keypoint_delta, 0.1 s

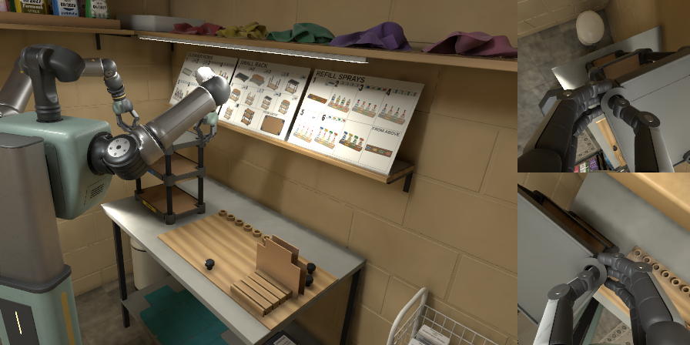R -220 450 1532, -17 94 28, 98 20 -8, 6, tips 0 -12 144, 23 1 143, 0 11 146, -23 6 146. L -593 457 1637, 20 96 17, 91 -25 32, 7, tips 0 13 144, 23 1 142, 0 -12 146, -23 -6 146. Base. Camera 1619, 2 37 93, 100 -6 0

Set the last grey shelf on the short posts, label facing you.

R500501500504501500491499501t500524486i500493496m500483492r500483491 L501503499496501498508497502t500476486i500503499m500519492r500519490 B500500500
